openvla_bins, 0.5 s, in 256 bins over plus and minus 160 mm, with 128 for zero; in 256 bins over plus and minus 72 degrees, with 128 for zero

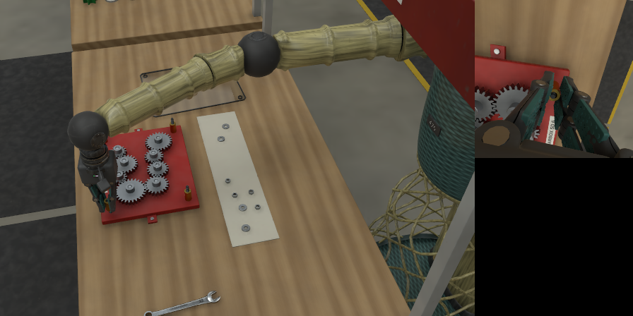R -323 105 1345, 1 71 70, -100 7 -5, 13. Base. Camera 1090, 0 -71 -71

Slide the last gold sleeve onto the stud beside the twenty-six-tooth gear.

128 135 135 128 128 128 22 128 128 128
